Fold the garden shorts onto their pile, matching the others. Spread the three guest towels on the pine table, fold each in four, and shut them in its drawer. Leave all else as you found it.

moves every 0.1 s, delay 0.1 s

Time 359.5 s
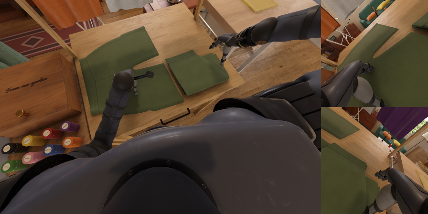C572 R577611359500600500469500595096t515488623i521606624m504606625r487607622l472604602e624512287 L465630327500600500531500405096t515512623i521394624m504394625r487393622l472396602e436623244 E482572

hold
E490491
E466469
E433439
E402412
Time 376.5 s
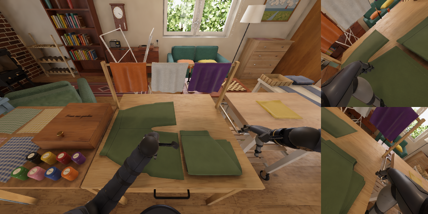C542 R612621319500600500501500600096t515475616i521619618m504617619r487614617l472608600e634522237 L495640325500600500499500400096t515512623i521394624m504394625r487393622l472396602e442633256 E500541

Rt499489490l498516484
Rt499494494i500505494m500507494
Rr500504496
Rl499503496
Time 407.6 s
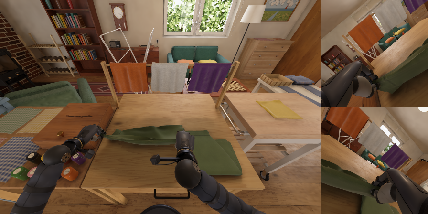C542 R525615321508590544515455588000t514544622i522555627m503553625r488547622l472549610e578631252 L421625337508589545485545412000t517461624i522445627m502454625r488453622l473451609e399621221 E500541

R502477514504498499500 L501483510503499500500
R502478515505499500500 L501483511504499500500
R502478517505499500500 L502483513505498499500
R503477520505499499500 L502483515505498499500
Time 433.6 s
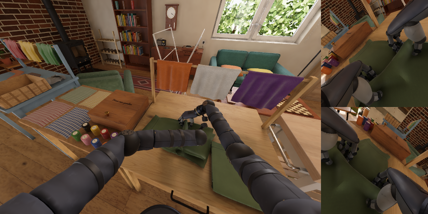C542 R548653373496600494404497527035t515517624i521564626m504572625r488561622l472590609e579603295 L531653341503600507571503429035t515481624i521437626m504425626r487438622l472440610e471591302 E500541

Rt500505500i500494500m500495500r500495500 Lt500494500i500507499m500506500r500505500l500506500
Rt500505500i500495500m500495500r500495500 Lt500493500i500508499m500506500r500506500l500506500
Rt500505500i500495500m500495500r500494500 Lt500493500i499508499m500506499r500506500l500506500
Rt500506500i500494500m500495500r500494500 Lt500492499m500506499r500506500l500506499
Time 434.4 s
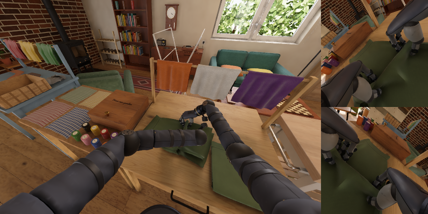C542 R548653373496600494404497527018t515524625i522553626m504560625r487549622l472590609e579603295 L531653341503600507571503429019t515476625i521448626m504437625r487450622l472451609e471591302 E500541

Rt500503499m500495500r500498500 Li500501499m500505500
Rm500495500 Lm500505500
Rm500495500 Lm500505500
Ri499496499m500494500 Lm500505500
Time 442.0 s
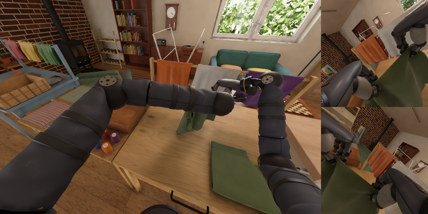C542 R577585367472593525442463572003t514530624i521549625m502548625r487548622l472588610e603602280 L545585351501593537516536408002t517467624i522449626m504451625r488452622l472451609e467544312 E500541

R516499493504511503500 L510499506505511500500e495506502
R514499494503509503500 L509499505505509501500e495507502
R510499495502506502500 L506499503504507500500t502463483e496508502
R504500497501503501500 L503500501
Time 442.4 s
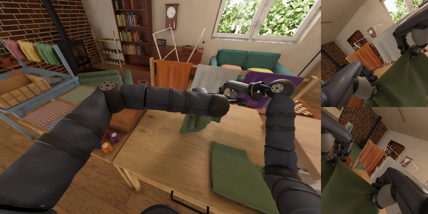C542 R584585365472590534455457578003t514530624i521549625m502548626r487548622l472588610e605607274 L549585354506590543502543410002t518467624i522449626m504451625r488453622l472451609e466548312 E500541

Lm501509495
L499499500500500500500
hold
L500499499m500510495
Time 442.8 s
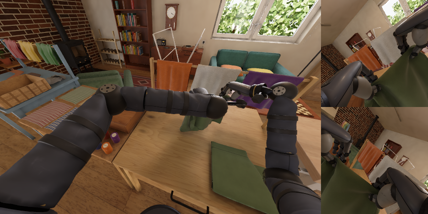C542 R584585364472590535456456579003t514530624i521549625m502548626r487548622l472588610e605607273 L550585354507590544500544410002t518467624i522448626m505450625r488453622l472451609e465548312 E500541

R500499500
hold
B500500494
B499500480
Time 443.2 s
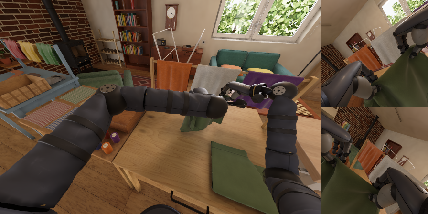C542 R584585365472590534456456579003t514530624i521549625m502548626r487548622l472588610e605607273 L550585354507590544500544410002t518467624i522448626m505451625r488453622l472451609e466548313 E500541

R501499499 B497500463
R503499497 L503499498 B496500448
B495500438
R502499498 L502499497 B495500434
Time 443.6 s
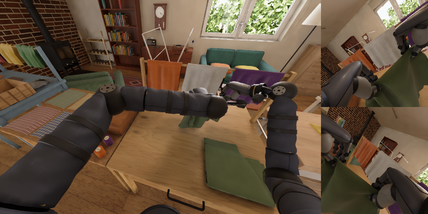C542 R585585364473590534456456579003t513530624i521549625m502548626r487548622l472588610e607607270 L550585354507590544500544410002t518467624i522448626m505451625r488453622l472451609e469548313 E500541

B495500436
B496500442
L498499500 B497500453
B498500468
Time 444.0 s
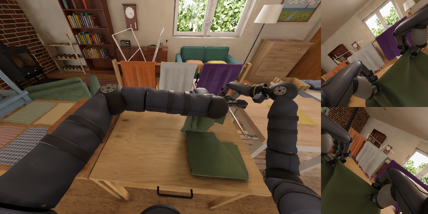C542 R585585364472590535456456578003t513530624i521549625m502548626r487548622l472588610e606607272 L550585354507590544500544410002t518467624i522448626m505451625r488453622l472451609e467548313 E500541

R498500501 L498499501 B499500486
R496500501 L496499501
R496499501
hold
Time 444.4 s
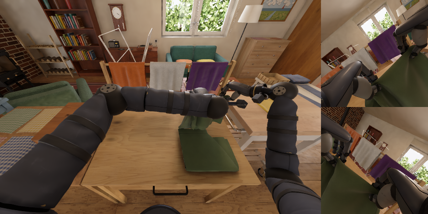C542 R584585364472590534456456578003t513530624i521549625m502548626r487548623l472588610e605607274 L550585354507590544500544410002t518467624i522448626m505451625r488453622l472451609e465548312 E500541

hold
hold
hold
hold
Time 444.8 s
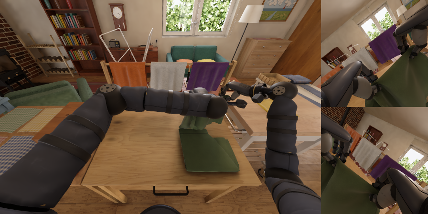C542 R584585365472590534456456579003t513530624i521549625m502548626r487548623l472588610e605607274 L550585354507590544500544410002t518467624i522448626m505451625r488453622l472451609e465548313 E500541

hold
hold
hold
hold
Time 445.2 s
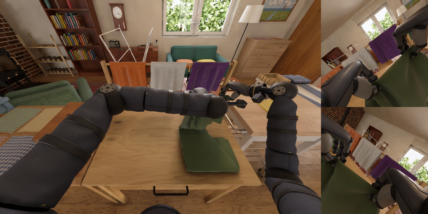C542 R584585365472590534456456579003t513530624i521549625m502548626r487548623l472588610e605607274 L550585354507590544500544410002t518467624i522448626m505451625r488453622l472451609e466548312 E500541

hold
hold
hold
hold
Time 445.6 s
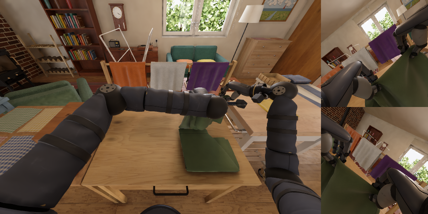C542 R584585365472590534456456579003t513530624i521549625m502548626r487548623l472588610e605607274 L550585354507590544500544410002t518467624i522448626m505451625r488453622l472451609e466548312 E500541

hold
hold
hold
hold
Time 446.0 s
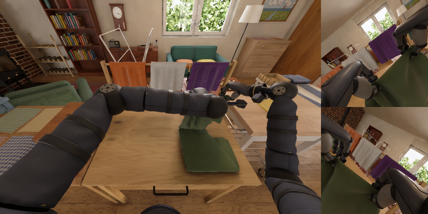C542 R584585365472590534456456579003t513530624i521549625m502548626r487548623l472588610e605607274 L550585354507590544500544410002t518467624i522448626m505451625r488453622l472451609e465548312 E500541

hold
hold
hold
hold
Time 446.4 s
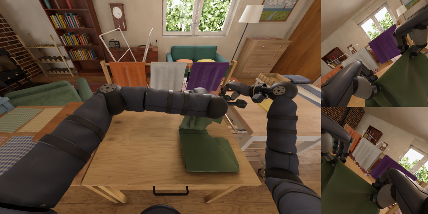C542 R584585365472590534456456579003t513530624i521549625m502548626r487548623l472588610e605607274 L550585354507590544500544410002t518467624i522448626m505451625r488453622l472451609e465548312 E500541

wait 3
R502500504502502501500 L501500506502501500500e502507500
R505501510504504501500e496503500 L503501514504501500500e502514500
R507503516505506501500e497500499 L506503522505502501500e504512500
R509504520507508502500e491504500 L507503528507502501500e506513499
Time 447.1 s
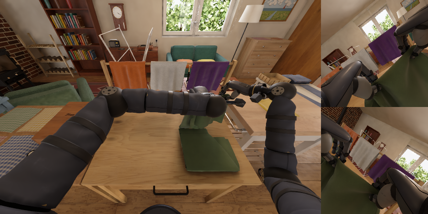C542 R586585369473588540461452579003t513531624i521549625m502548626r487548623l472588610e604608274 L552586360507587548499548412002t518467624i522448626m505451625r488453622l472451609e467552312 E500541

R509505522508508502500e492506502 L507505529508502501500e506518498
R508504523508508502500e488507504 L506504530508503501500e506514498
R506504523508509502500 L505504531509503500500e506515498
R503504523508509502500 L503504531509503500500e506515498
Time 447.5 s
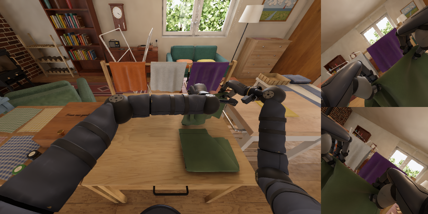C542 R590587378476582552471443577003t513531624i521549625m502549626r487549623l472588610e600610275 L554587372507582556495557418002t518466624i522448626m505451625r488453622l472451609e469557312 E500541

R502504523507507502500 L502504531507504500500
R502504523506506501500 L502504531507505499500
R501505524506505501500 L502505531507505499500
R501505524506505501500 L502505531506505499500e505513495
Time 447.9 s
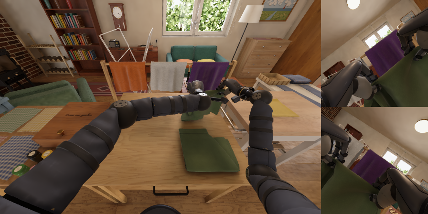C542 R591589389480576562480435574003t513531624i521549625m502549626r487549623l472588610e594612278 L556589386511576564491565425002t518466624i522448626m505451625r488453622l472451609e471562311 E500541

R501505524506506501500 L501505531506506499500
R501505523506506501500 L500505530506506499500
R501504519505504501500 L500504524505504499500
R501502514504503501500 L500502517504503499500
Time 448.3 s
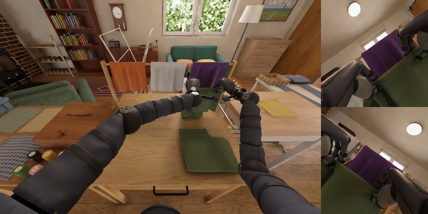C542 R592592401484570570487428569003t512531624i521549625m502549626r487549623l472588610e588611283 L557592401517570569486571431002t518466624i522448626m505450625r488453622l472451609e476567308 E500541

R500501506 L500500509
R500500501
hold
hold
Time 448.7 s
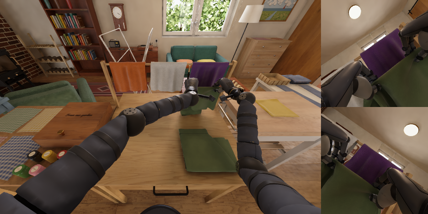C542 R592593403485568571489427567003t512531624i521549625m502549626r487549623l472588610e587611284 L557592404519569570485573433002t518466624i522448626m505450625r488453622l472451609e478567307 E500541

hold
hold
R499499499
R498499500 L498499500 B500500499
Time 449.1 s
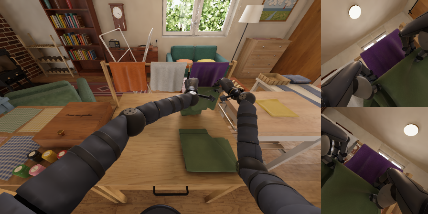C542 R592592403485568571489427567003t512531624i521549625m502549626r487549623l472588610e587611283 L557592403519569570485573433002t518466624i522448626m505450625r488453622l472451609e478567307 E500541

R497499501 B500500498
R497499501 L497499500 B500500495
R496499501501499500500 L496499501501499499500 B500500493
R494499502 L494499502 B500500491
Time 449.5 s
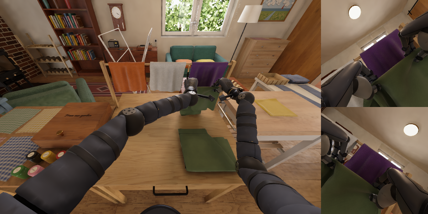C542 R591592404484568571488427567003t512531624i521549625m502549626r487549623l472588610e587610284 L555592404519568571486573433002t518466624i522448626m505450625r488453622l472451609e477568308 E500541

R492499504500499500500 L492500502500499500500 B499500489
R489499505500498501500 L489499503500498500500 B499500487
R486499506500498501500 L486499503500498500500 B499500485
R484499507500498500500 L483499504500498500500 B499500484
